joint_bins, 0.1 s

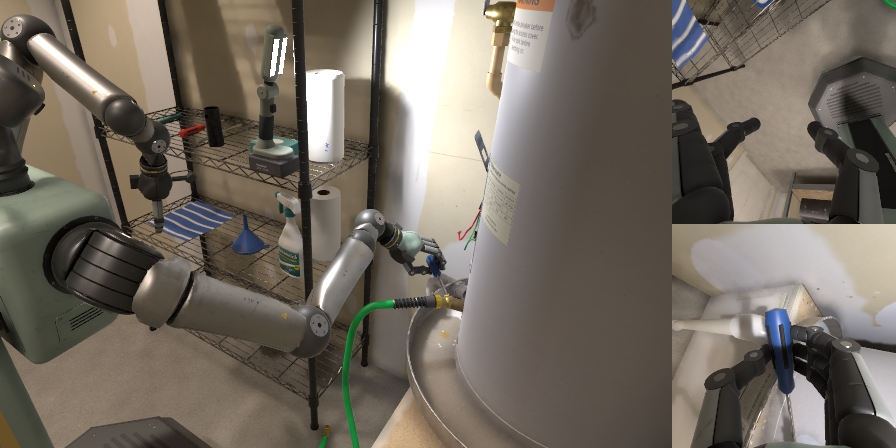R joints 43 33 -29 73 2 -75 63, 776 -488 685, 54 -57 -62, 37 -50 78, 19, tips 0 -20 145, 23 14 145, 0 16 146, -23 15 146. L joints 147 12 -114 128 -68 41 -108, 369 108 840, 5 30 -95, -53 -80 -28, 55, tips 0 37 145, 23 -101 131, 0 -35 146, -23 -101 131. Torso joints 459. Camera -195 -815 1355, 73 49 -48, 55 -83 0

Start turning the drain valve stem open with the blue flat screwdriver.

127 127 131 128 127 128 127 7 128 128 128 128 128 128 128 128 128 128 128 128 128 128 128 128 128 128 128 111 128 128 128 128 128 128 128 128 128 128 128 128 128
